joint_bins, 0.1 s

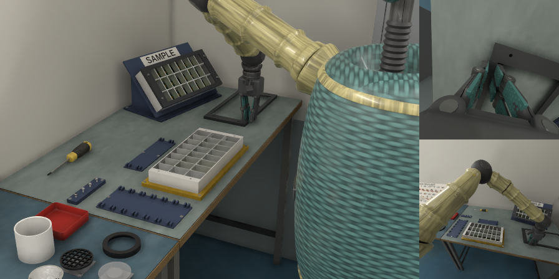R joints 116 26 -64 96 65 -53 -3, 402 -862 21, 0 0 -100, 97 -25 0, 14. Torso joints 593. Base. Camera 185 1008 790, 17 -89 -42, -98 -20 2

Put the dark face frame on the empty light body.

131 126 125 129 126 126 129 0 128 128 128 128
